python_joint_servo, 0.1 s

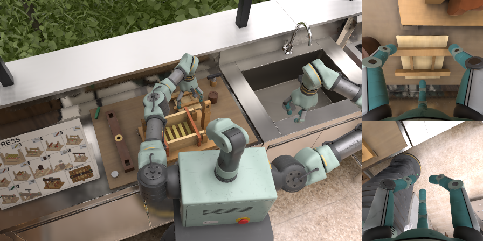R joints 136 71 -111 127 -108 124 -41, 328 -346 305, -1 0 -100, -60 -80 0, 31, tips 0 -24 146, 20 12 146, -20 11 146. L joints 78 2 -78 42 -141 109 140, 637 52 63, -2 0 -100, -73 69 2, 118, tips 0 67 147, 58 -33 148, -58 -33 147. Torso joints 401. Base. Camera -394 163 1352, 57 -4 -82, -7 -100 0
right.servo_j([2.382, 1.237, -1.935, 2.222, -1.879, 2.170, -0.713])
right.gripper.move(0.031)
right.move_thumb(0.000, -0.024, 0.146)
right.move_index(0.020, 0.012, 0.146)
right.move_middle(-0.020, 0.011, 0.146)
left.servo_j([1.366, 0.041, -1.363, 0.726, -2.456, 1.896, 2.443])
left.gripper.move(0.118)
left.move_thumb(0.000, 0.067, 0.147)
left.move_index(0.058, -0.033, 0.148)
left.move_middle(-0.058, -0.033, 0.147)
torso.move(0.401)
base.move(0.000, 0.000, 0.000)

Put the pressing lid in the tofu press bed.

right.servo_j([2.381, 1.237, -1.935, 2.222, -1.878, 2.169, -0.713])
right.move_thumb(0.000, -0.025, 0.146)
right.move_middle(-0.021, 0.012, 0.146)
left.servo_j([1.361, 0.045, -1.358, 0.733, -2.460, 1.884, 2.452])
left.gripper.move(0.129)
left.move_thumb(0.000, 0.073, 0.146)
left.move_index(0.063, -0.037, 0.146)
left.move_middle(-0.063, -0.037, 0.146)
